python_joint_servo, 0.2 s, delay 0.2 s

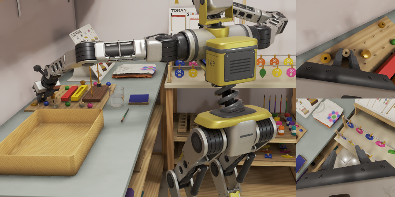R joints 93 57 -69 124 -102 84 47, 457 -176 235, 56 19 -81, 33 -94 0, 60. L joints 97 78 -123 65 -79 24 2, 515 643 26, 65 20 -73, 29 -96 0, 20. Torso joints 316. Base. Camera -1351 893 591, 88 -37 -31, -40 -92 -4
right.servo_j([1.630, 1.000, -1.209, 2.156, -1.779, 1.467, 0.818])
right.gripper.move(0.060)
left.servo_j([1.693, 1.363, -2.153, 1.142, -1.375, 0.413, 0.041])
left.gripper.move(0.020)
torso.move(0.316)
base.move(0.000, 0.000, 0.000)

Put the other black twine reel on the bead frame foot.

left.servo_j([1.783, 1.413, -2.132, 1.214, -1.491, 0.505, 0.108])
left.gripper.move(0.000)
